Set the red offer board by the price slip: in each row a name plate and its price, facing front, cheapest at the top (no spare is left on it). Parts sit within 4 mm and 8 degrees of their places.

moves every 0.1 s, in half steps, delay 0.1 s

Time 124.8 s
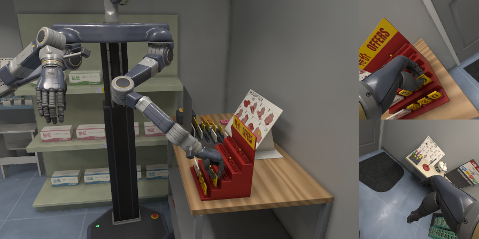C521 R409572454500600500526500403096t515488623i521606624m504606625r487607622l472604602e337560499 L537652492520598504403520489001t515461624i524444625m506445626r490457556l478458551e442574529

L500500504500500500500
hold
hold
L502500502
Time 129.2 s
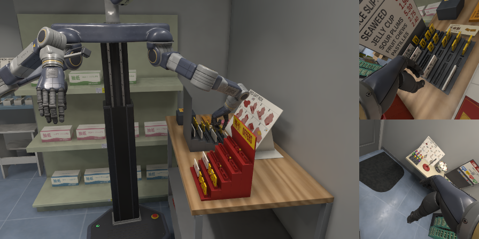C521 R409572454500600500526500403096t515488623i521606624m504606625r487607622l472604602e337560499 L557643599511599502594491466012t515467624i523439625m506439626r490459566l479460559e527561536

L536528545494454501500e562510589
L532526539494460501500e550510586
L525524532494468501500e535510573
L518524524496476498500e523510556
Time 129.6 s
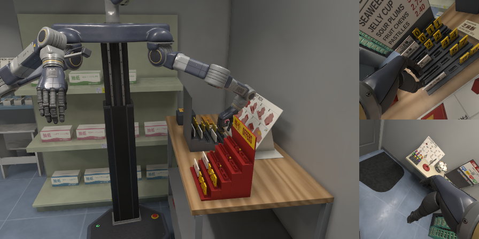C521 R409572454500600500526500403096t515488623i521606624m504606625r487607622l472604602e337560499 L565649609508600502600492502012t515467624i523439625m506439626r490459566l479460559e542564555

L509522515498486498500
L503518506500494498500
L500510500
L498504500
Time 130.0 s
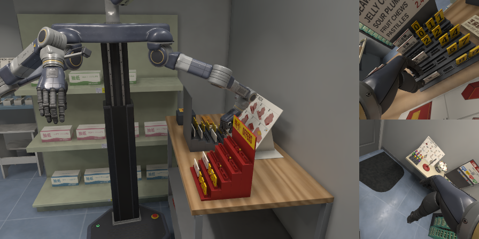C521 R409572454500600500526500403096t515488623i521606624m504606625r487607622l472604602e337560499 L568655612509600501599491514012t515467624i523439625m506439626r490459566l479460559e545567564

L498500502
hold
hold
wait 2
L496498500
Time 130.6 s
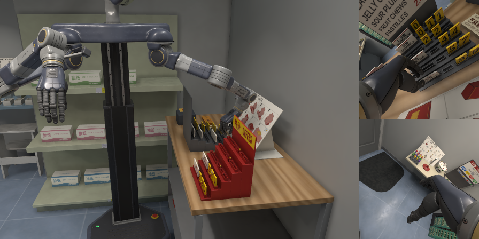C521 R409572454500600500526500403096t515488623i521606624m504606625r487607622l472604602e337560499 L568655612509600501599491514012t515467624i523439625m506439626r490459566l479460559e545567564

L494498501
hold
hold
hold
L498510502
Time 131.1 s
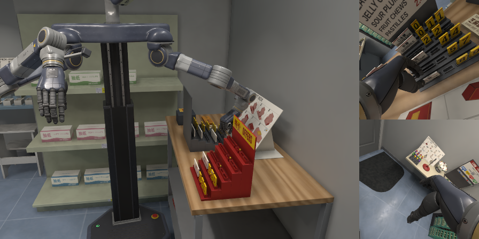C521 R409572454500600500526500403096t515488623i521606624m504606625r487607622l472604602e337560499 L567655612509600501599491514012t515467624i523439625m506439626r490459566l479460559e545567564

L498522502
L498528502
L498526500
L498516500
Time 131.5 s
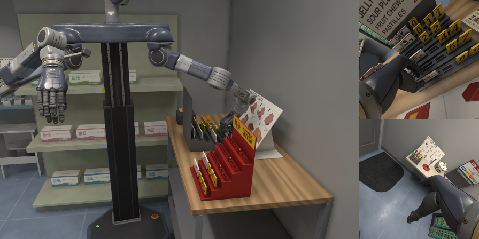C521 R409572454500600500526500403096t515488623i521606624m504606625r487607622l472604602e337560499 L568659612509600501599491514012t515467624i523439625m506439626r490459566l479460559e544569565

L498504502
hold
hold
Lt500497500i500503500m500505499
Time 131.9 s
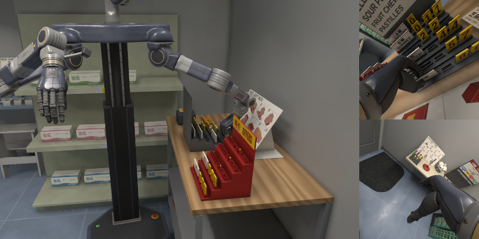C521 R409572454500600500526500403096t515488623i521606624m504606625r487607622l472604602e337560499 L567661612509600501599491514012t515467624i523439625m506439626r490459566l479460559e544571566

Lt500496500i500504500m500506499
Li500504500m500506500
Lt500496500i500505500m500505500
Li500505500m500505500
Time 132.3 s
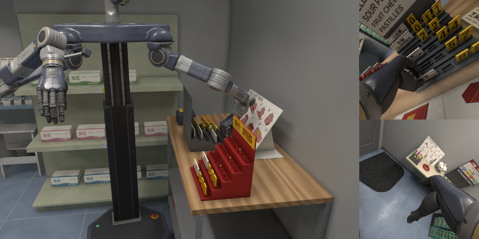C521 R409572454500600500526500403096t515488623i521606624m504606625r487607622l472604602e337560499 L568661612509600501599491514004t515463624i524443625m506445626r490459566l479460559e544571566

Lt500501500i500505500m500500499
Lt500497499i500501500m500502499
L498500500t501491497i499501499m500503498r500500499l500500499
Lt501486496i499503498m499505498r500500497l500500497
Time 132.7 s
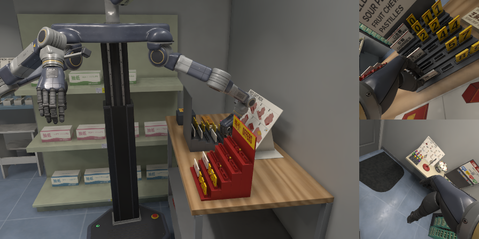C521 R409572454500600500526500403096t515488623i521606624m504606625r487607622l472604602e337560499 L567661612509600501599491514003t515464625i524446626m506446625r490459566l479460559e544571566

Li499504498m499506498
Li499505498m499506497r500500497l501500497
Lt501489496m500507497r500500497
L498496500l500499498
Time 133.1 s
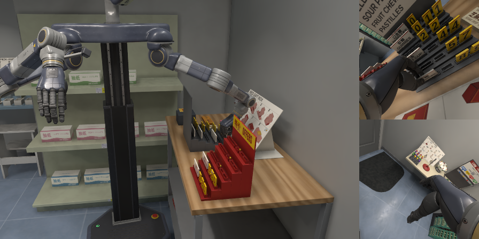C521 R409572454500600500526500403096t515488623i521606624m504606625r487607622l472604602e337560499 L567661612509600501599491514001t515462624i524446625m506446625r490460562l479460556e544571566

L496482498500502500500r500500497l500500498
L494466497500506500500e498478476
L487456487502516500500r500499497l500499498e490472453
L479454474504528498500e475474428
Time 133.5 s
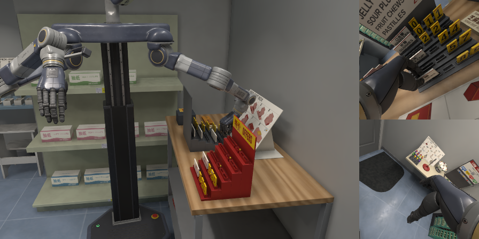C521 R410572454500600500526500403096t515488623i521606624m504606625r487607622l472604602e337560499 L567657611509600501599491511001t515462624i524446625m507447625r490460559l479460553e544568564

L477452464506538495500e457476410
L474450458508546495500r499499499l500499498e443476401
L470450455510550495500e431480402
L470454455508550495500e421482409
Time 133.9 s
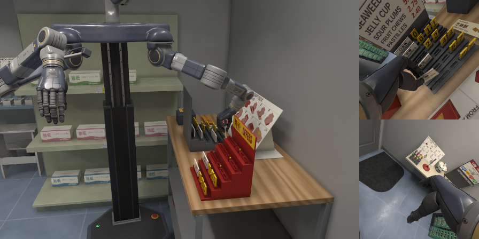C521 R409572454500600500526500403096t515488623i521606624m504606625r487607622l472604602e337560499 L562646603513599502597488480000t516462624i524446625m507447625r490458557l478458551e536563545

L470458455508550495500r500499499e412488418
L470462455508552495500e405486424
L469468453508552495500e400488435
L467474453508550495500e392490444
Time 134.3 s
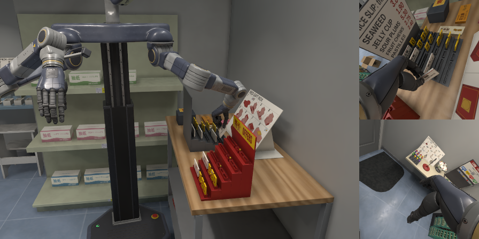C521 R409572454500600500526500403096t515488623i521606624m504606625r487607622l472604602e337560499 L556638592518598502581486443000t516462624i524446625m507447625r490457556l478458551e517559527

L468476455507550493500e387492454
L468480457507550493500e388494466
L470484459510550495500e383498475
L470488461510552495500e386500486
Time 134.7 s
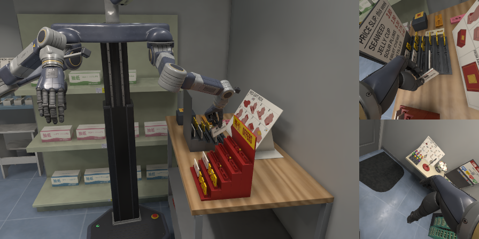C521 R409572454500600500526500403096t515488623i521606624m504606625r487607622l472604602e337560499 L549633582523597500553487416000t516462624i524446625m507447625r490457556l478458550e493557517

L473490464508552495500e389502496
L475490468508550495500e398502505
L479490474509550493500e403498511
L482492476509550493500
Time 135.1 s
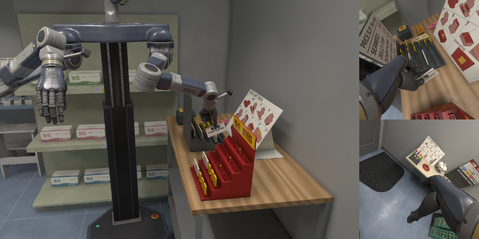C521 R409572454500600500526500403096t515488623i521606624m504606625r487607622l472604602e337560499 L543630574526596497516492402000t516462624i524446625m507447625r490457556l478458550e469557515

L484492477508550495500
L484492481508552495500
L486490483508552495500e428496527
L488490483508552495500e440490526
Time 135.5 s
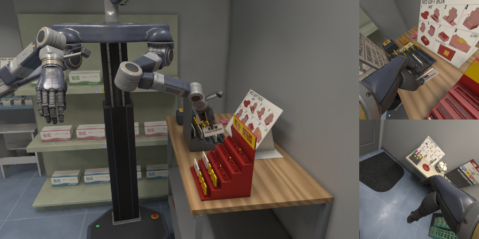C521 R409572454500600500526500403096t515488623i521606624m504606625r487607622l472604602e337560499 L540629568528596492477499403000t516462624i524446625m507447625r490457556l478458550e450557520

L490492481506552497500e454484520
L492490479506550497500e458486520
L496490476508550499500e462502524
L498494474508552499500
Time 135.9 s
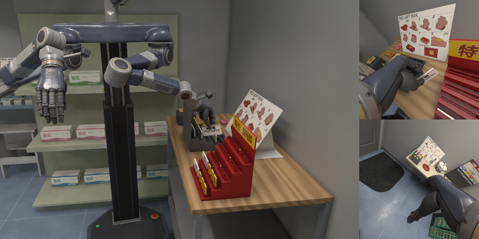C521 R409572454500600500526500403096t515488623i521606624m504606625r487607622l472604602e337560499 L538626563526595486442504419000t516462624i524446625m507447625r490457556l478458550e439554525

L497498466510552501500
L500502456514552503500
L503510444518548504500t500490497m499507496
L506520435522546504500
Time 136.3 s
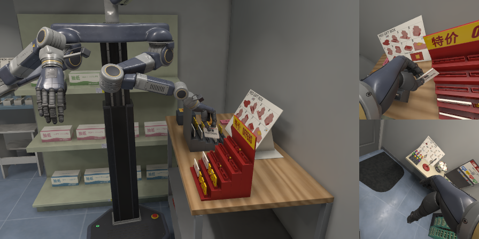C521 R409572454500600500526500403096t515488623i521606624m504606625r487607622l472604602e337560499 L537626554520597486415510448000t516462624i524446625m507447625r490457556l478458550e430562533

L508526431524542502500
L508528431522536502500
L507530443518528500500
L506528459514520499500
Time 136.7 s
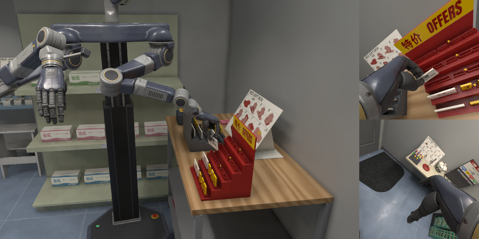C521 R409572454500600500526500403096t515488623i521606624m504606625r487607622l472604602e337560499 L538632539515599499404514477001t515462624i524446625m506447625r490457556l478458550e429567536

L502524478508512499500
L501520494
L500512502
L502504504
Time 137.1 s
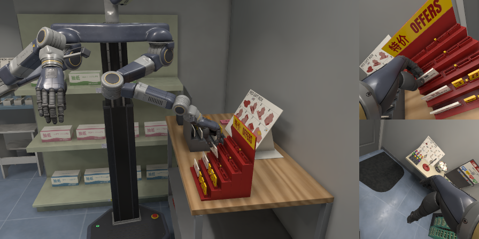C521 R409572454500600500526500403096t515488623i521606624m504606625r487607622l472604602e337560499 L538637535516599503402516485001t515462624i524446625m506447625r490457556l478458550e430570536

hold
L500500502
L500500502
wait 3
L502500504
L504500504
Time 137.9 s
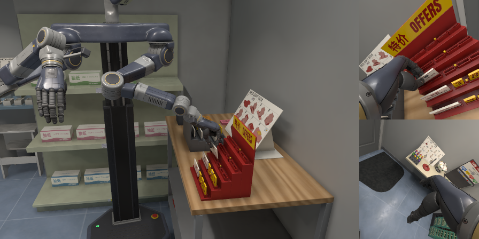C521 R409572454500600500526500403096t515488623i521606624m504606625r487607622l472604602e337560499 L538638535516599503402516485001t515462624i524446625m506447625r490457556l478458550e430570536

hold
L502500504
hold
hold
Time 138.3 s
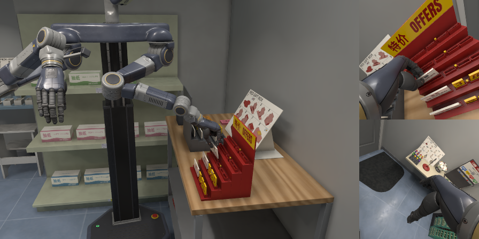C521 R409572454500600500526500403096t515488623i521606624m504606625r487607622l472604602e337560499 L539638535516599503402516485001t515462624i524446625m506447625r490457556l478458550e430571536

hold
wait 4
L500500502500504502500
L502500502500508504500e506502495
L502500502500510504500
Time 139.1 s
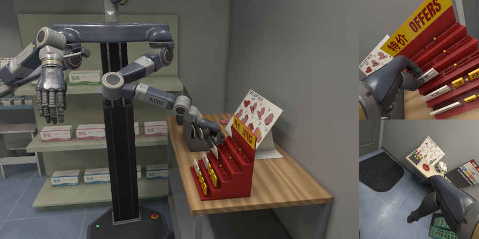C521 R409572454500600500526500403096t515488623i521606624m504606625r487607622l472604602e337560499 L539638535515599503402515487001t515462624i524446625m506447625r490457556l478458550e430571536

L502502502500508504500
hold
L502506504
L500512504
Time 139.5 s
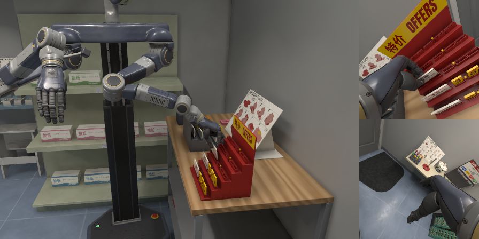C521 R409572454500600500526500403096t515488623i521606624m504606625r487607622l472604602e337560499 L539638535513599502401513491001t515462624i524446625m506447625r490457556l478458550e431572536

L500516504
L504512502
L506508503
L508506503500502500500
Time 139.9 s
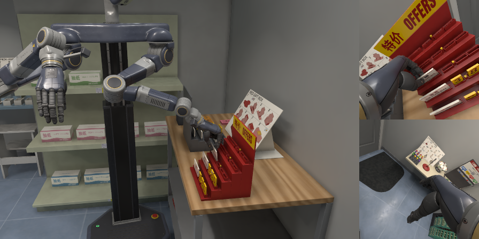C521 R409572454500600500526500403096t515488623i521606624m504606625r487607622l472604602e337560499 L539641535513599502401513491001t515462624i524446625m506447625r490457556l478458550e432574537

L506508503
L504508504
L502508504
L502506502
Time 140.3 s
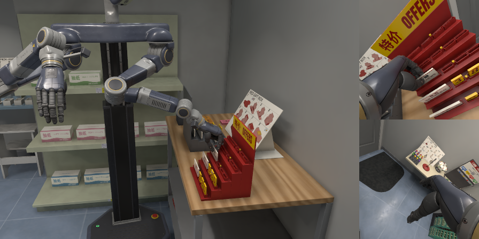C521 R409572454500600500526500403096t515488623i521606624m504606625r487607622l472604602e337560499 L540643535513599502401513492001t515462624i524446625m506447625r490457556l478458550e433576537

L502504502
hold
hold
L500500502t500495498i499502499m500503498
Lt500501500i500501500m500501500
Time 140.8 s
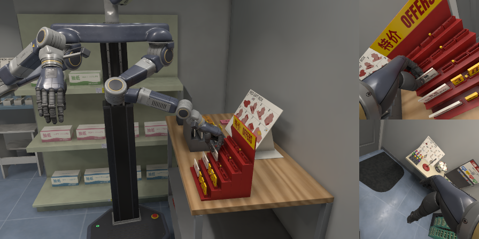C521 R409572454500600500526500403096t515488623i521606624m504606625r487607622l472604602e337560499 L540643535513599502401513492001t515462624i524446625m506447625r490457556l478458550e433576537

Lt500502500i500499500m500499500
L500498502t500503500i500497500m500497500
L500496502t500503500i500496500m500496500
L500494504t500503500i500496500m500496500
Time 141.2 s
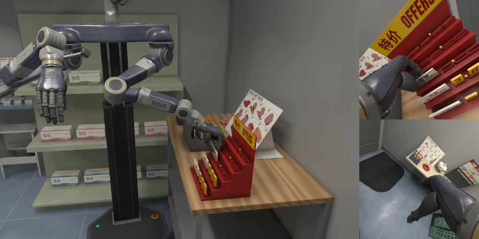C521 R409572454500600500526500403096t515488623i521606624m504606625r487607622l472604602e337560499 L540643535513599502401513492007t515466624i524443625m506444625r490457556l478458550e433576537

L501484506498496500500t500501500i500497500m500496500r500500503l500502504e501484490
L499470512498492500500i500498500m500497500r500501504l500501503e501470484
L498466524498484500500m500498500r500502507l501502505
L497470536496474500500i500499500r500501504
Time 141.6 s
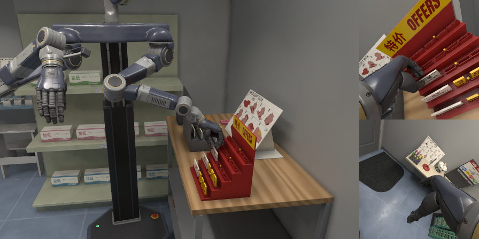C521 R409572454500600500526500403096t515488623i521606624m504606625r487607622l472604602e337560499 L540639537513599502402513488012t515467624i524440625m506440625r490458559l478459554e432573535

L496470549496464500500r500499503l500500502
L495470559494456501500r500500502l500500502
L496472563494450499500r500500502
L498474564496448498500l500500502
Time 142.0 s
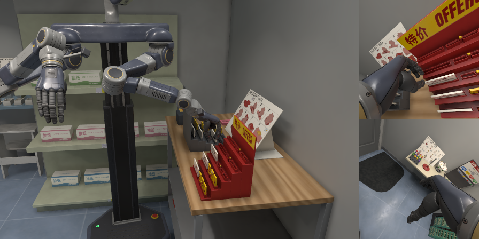C521 R409572454500600500526500403096t515488623i521606624m504606625r487607622l472604602e337560499 L539632547512599502409512459012t515467624i524439625m506440625r490459564l478460557e433564531

L498476562496446500500r500501501l500500502
L499482558496446500500r500501501
L501488554498448500500r500501501
L501494550500448500500e546506478
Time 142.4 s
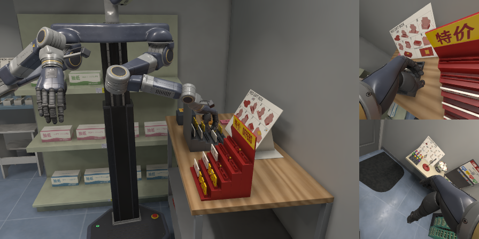C521 R409572454500600500526500403096t515488623i521606624m504606625r487607622l472604602e337560499 L538628560512599504433511427012t515467624i524439625m506440625r490460565l478461559e437562528

L502500546500446502500e554506473
L502502544500446504500e562508472
L504504542502448504500e568508474
L504504538502448504500
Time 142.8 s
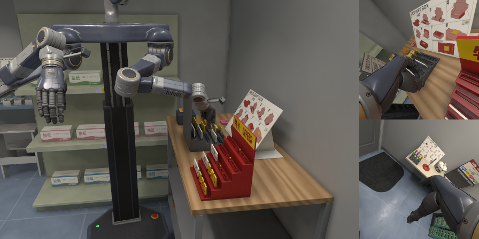C521 R409572454500600500526500403096t515488623i521606624m504606625r487607622l472604602e337560499 L538628571507599509472510405012t515467624i524439625m506440625r490460566l478461559e452564521

L503504536502448504500
L505504536502448504500
L505506536503448506500e589504488
L505504536503448506500e594498491
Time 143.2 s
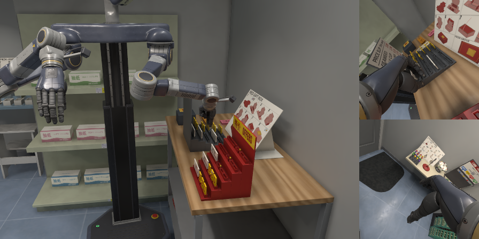C521 R409572454500600500526500403096t515488623i521606624m504606625r487607622l472604602e337560499 L539629578500599512511512401012t515467624i524439625m506440625r490460566l478461559e470566517

L504504538502448504500e594500499
L504502542502446504500e595502505
L502502546503446506500e598504513
L500502548503448506500e596504521
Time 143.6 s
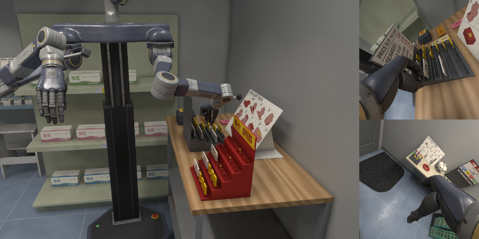C521 R409572454500600500526500403096t515488623i521606624m504606625r487607622l472604602e337560499 L539629586492599513544515412012t515467624i524439625m506440625r490460566l478461559e485566517

L499502552503448506500e595502527
L497504558503448506500e596506537
L498506562505448506500e595510547
L496510565505448506500e594510558
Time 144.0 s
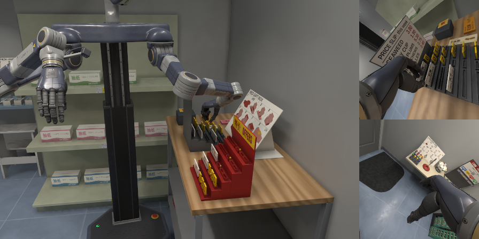C521 R409572454500600500526500403096t515488623i521606624m504606625r487607622l472604602e337560499 L539630597483598510575519436012t515467624i524439625m506440625r490460566l478461559e507567524

L494516567502448504500e591512568
L494520569502448504500e588512578
L495524571505448506500e583514591
L493528571505448506500e574516600
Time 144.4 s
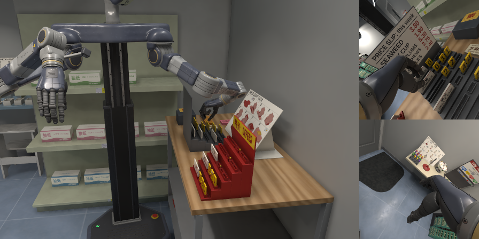C521 R409572454500600500526500403096t515488623i521606624m504606625r487607622l472604602e337560499 L538634611476597505593524471012t515467624i524439625m506440625r490460566l478461559e527569539

L492528567502452504500e560514601
L493528559502458504500e547512596
L494528547502466504500
L495528535500476502500
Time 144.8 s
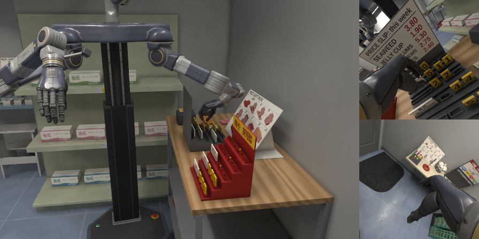C521 R409572454500600500526500403096t515488623i521606624m504606625r487607622l472604602e337560499 L536640625471596498596529505012t515467624i524439625m506440625r490460566l478461559e541572561

L496524520500486500500
L497520508
L498512502
hold
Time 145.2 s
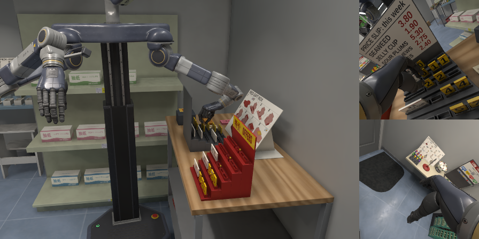C521 R409572454500600500526500403096t515488623i521606624m504606625r487607622l472604602e337560499 L536645628470595495594530514012t515467624i524439625m506440625r490460566l478461559e544575571

L498500502
hold
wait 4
L496498500
hold
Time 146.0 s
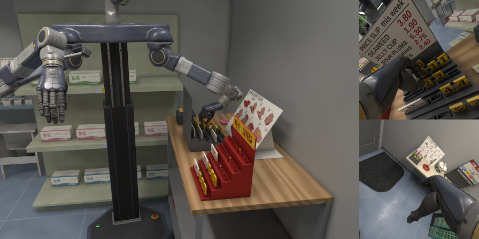C521 R409572454500600500526500403096t515488623i521606624m504606625r487607622l472604602e337560499 L536645628471596496595530513012t515467624i524439625m506440625r490460566l478461559e544576571

hold
L498498500
hold
L498502500
L498512502
L498522502500498500500
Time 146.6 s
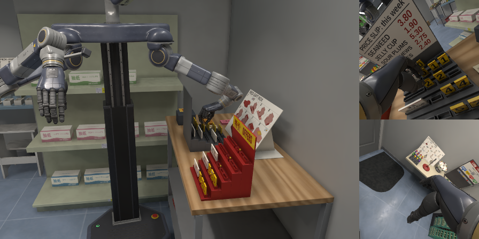C521 R409572454500600500526500403096t515488623i521606624m504606625r487607622l472604602e337560499 L536646628471596496595529513012t515467624i524439625m506440625r490460566l478461559e543576570

L500528502
L500526502
L498516502
Le502496502
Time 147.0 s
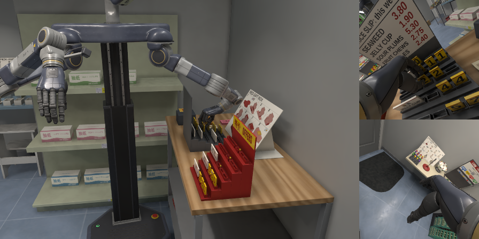C521 R409572454500600500526500403096t515488623i521606624m504606625r487607622l472604602e337560499 L536651628471595495594530514012t515467624i524439625m506440625r490460566l478461559e543578573

hold
hold
Lt500496500i500504500m500504500
Lt500495500i500505500m500505500
